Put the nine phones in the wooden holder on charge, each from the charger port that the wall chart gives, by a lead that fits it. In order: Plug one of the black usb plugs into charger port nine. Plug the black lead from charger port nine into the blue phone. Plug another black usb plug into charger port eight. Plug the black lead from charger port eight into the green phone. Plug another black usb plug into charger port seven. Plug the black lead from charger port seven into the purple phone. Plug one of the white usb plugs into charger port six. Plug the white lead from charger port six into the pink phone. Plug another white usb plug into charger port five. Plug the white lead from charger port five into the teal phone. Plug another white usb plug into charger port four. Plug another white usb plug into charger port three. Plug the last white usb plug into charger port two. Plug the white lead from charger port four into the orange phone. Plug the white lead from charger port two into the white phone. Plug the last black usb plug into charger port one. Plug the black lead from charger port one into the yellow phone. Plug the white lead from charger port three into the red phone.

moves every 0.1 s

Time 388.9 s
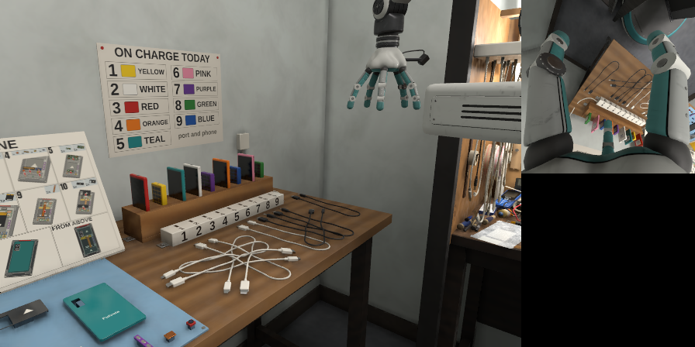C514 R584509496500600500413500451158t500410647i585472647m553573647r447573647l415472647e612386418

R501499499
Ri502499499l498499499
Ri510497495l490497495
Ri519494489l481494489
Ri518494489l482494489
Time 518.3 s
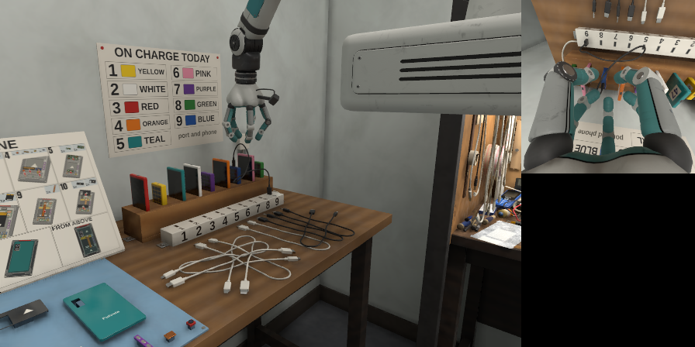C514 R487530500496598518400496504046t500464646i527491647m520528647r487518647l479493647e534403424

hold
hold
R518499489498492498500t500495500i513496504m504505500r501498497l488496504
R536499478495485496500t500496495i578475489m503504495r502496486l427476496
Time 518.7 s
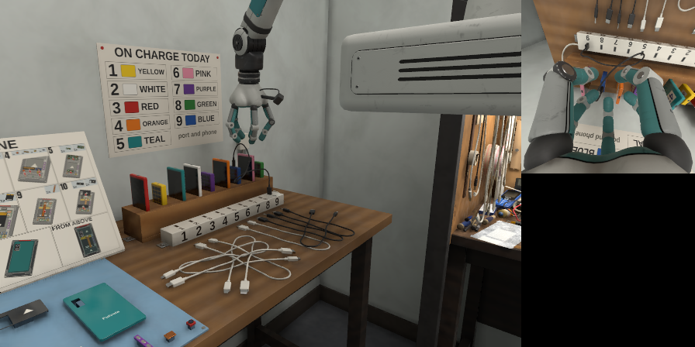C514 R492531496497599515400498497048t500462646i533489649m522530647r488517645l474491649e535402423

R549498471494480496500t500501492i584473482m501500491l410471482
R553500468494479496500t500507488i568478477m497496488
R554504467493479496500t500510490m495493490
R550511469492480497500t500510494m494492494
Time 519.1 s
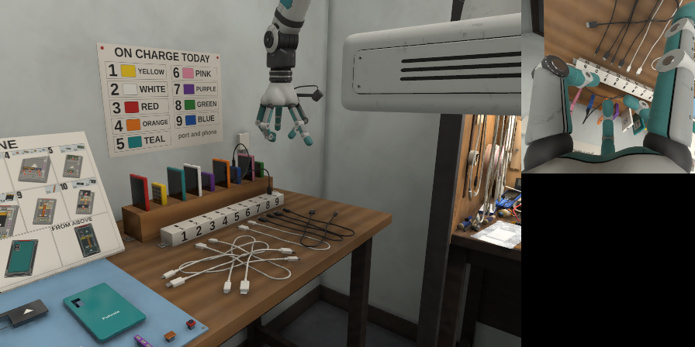C514 R514532482499600505406501467038t500469634i609465633m519526634r489514633l390464631e545393419

R536530478493483498500m494492498
R521548488495488498500t500504499m494492499
R509560495497494499500t500505499m497495499
R503560498t500506500m497495499
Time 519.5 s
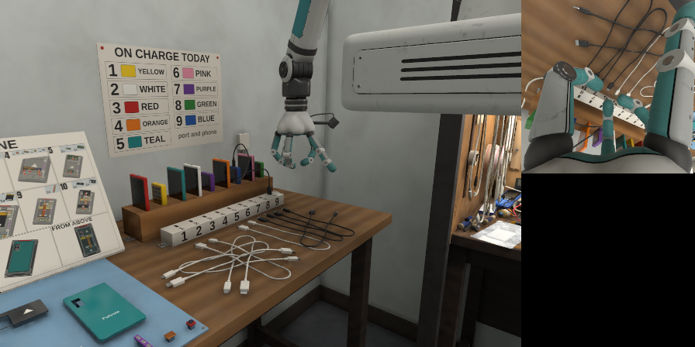C514 R521553478500600499412500453027t500476632i609465633m513518633r489514633l388464630e545401428

R501550498501500500500m497497500
R501537498t500505500
R501520499t500501499i503499497m499499499r501499499
Rt500504497i501500499m498496497r503497497l504501504
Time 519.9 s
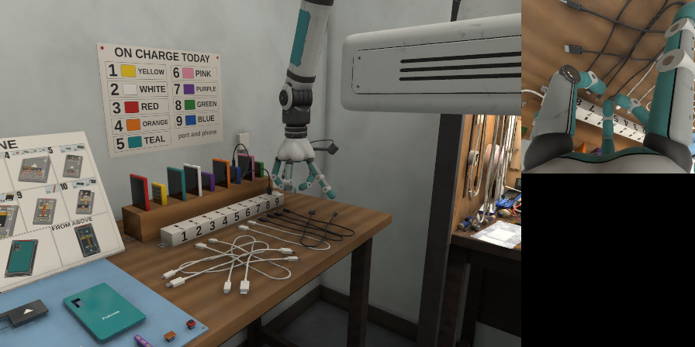C514 R521567477500600500412500453021t500481632i609465633m511515632r490514632l388464629e541413436

Rt500501500i504499497m500499500r501500500l499500500
Rr499501501
hold
hold
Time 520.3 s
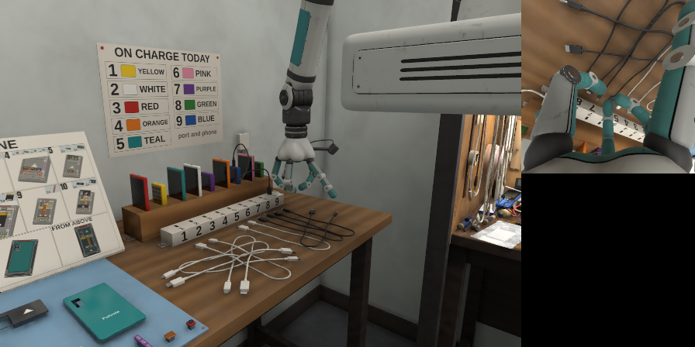C514 R521566477500600500412500453020t500482632i612464630m510514632r489514633l389464631e541413436

Rl498499498
hold
hold
R500510499499502501500l499500499
R499521499497504502500
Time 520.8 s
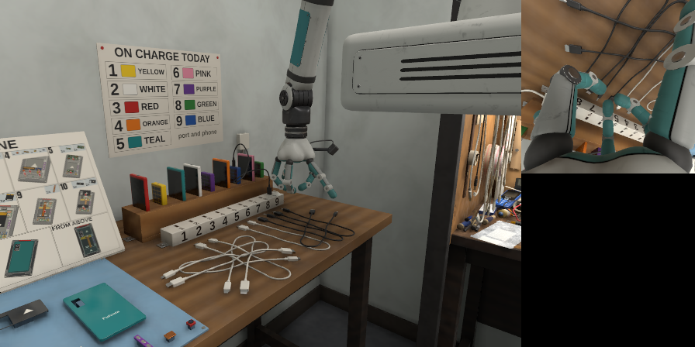C514 R521568477500600499411500454020t500482632i613464629m510514632r489514633l387463629e541414436

R499526499496504502500
R500525499496504502500
R501525499497503502500
R501524499
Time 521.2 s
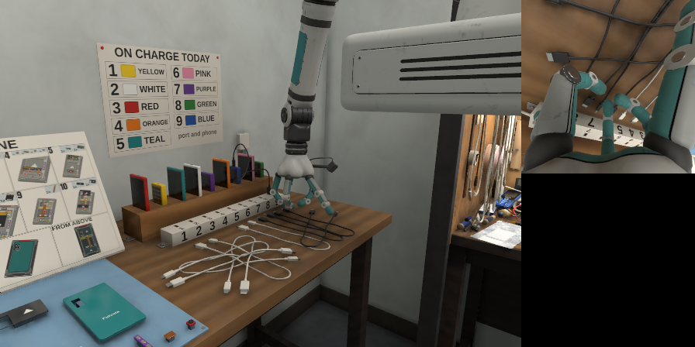C514 R521579477497600494409495460020t500482632i613464629m510514632r489514633l387464629e540424442

R500521499
R500517499
R500510500
R501505499
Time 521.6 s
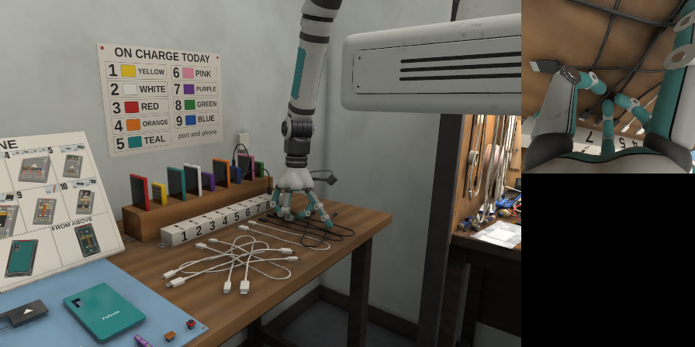C514 R521587477497600493409494460020t500482632i613464629m510514632r489514633l387464629e539431444

R501502499
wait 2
Rl501500501
Rt500501500m499499500r501499500
Rt500505500m497496500r503496500
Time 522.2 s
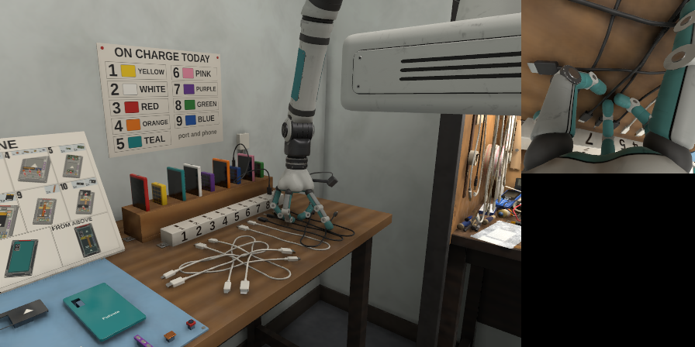C514 R521588477497600494409494460019t500482632i613464629m510514633r490514633l387464629e539431444

Rl501500500
Rt500505500m497496500r503496500
Rt500505500m497496500r503496500
Rt500505500m497496500r503496500
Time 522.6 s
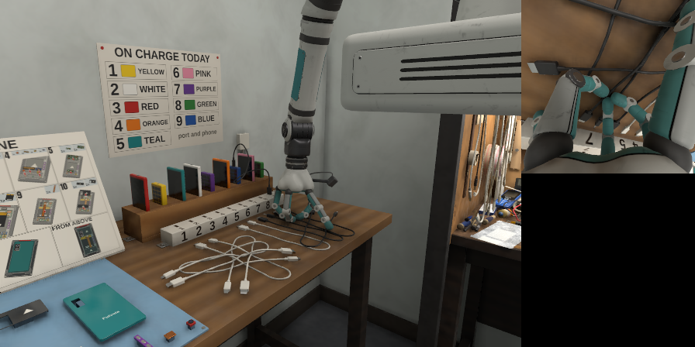C514 R521588477497600494409494460007t500489632i613464629m507509633r493509633l387464629e539431444

Rt500505500m497496500r503496500
Rt500505500m496495500r504495500
Rt500505500m495495501r505494501
Rt500505499m495494500r506494500
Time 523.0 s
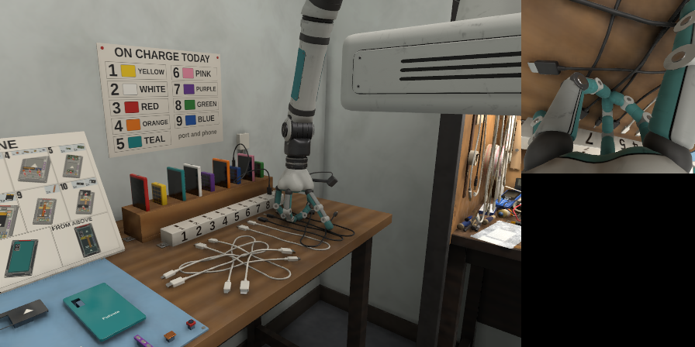C514 R521587477497600494409494460000t500492635i613464629m505506636r494506636l387464628e539431444

Rt500501498m495494498r502498497
Rt500506495m495496496r505495495l500500501
Rt500512489i496501504m492491490r509490490l502500502
R501500500t500518484i494502505m489487486r513486486l504501504
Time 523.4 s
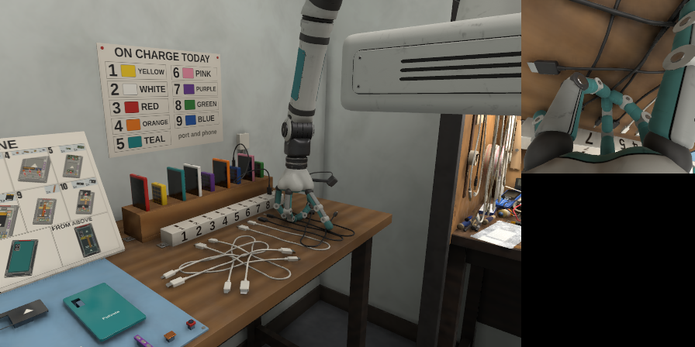C514 R521588477497600494409494460000t500492635i612464630m505504636r494505635l388463629e539431444

Rt500519482m488485484r514484484l506502505
Ri494502505r513485484l506502505
Ri494502505l506502505
Ri494502505l506502505
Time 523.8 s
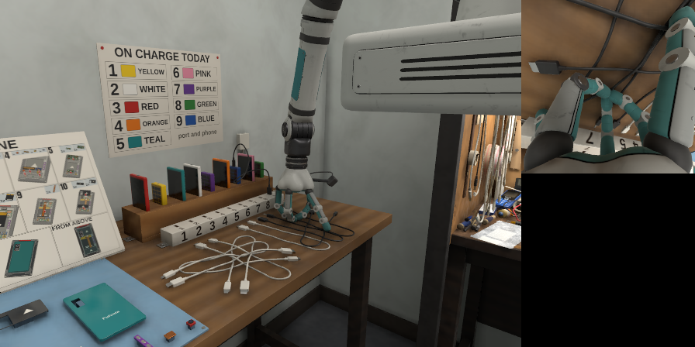C514 R521587477497600494409495460000t500492635i606466635m505504636r494504635l390464631e539431444

Ri494502505
Ri494502505l506502505
Rl506502505
hold
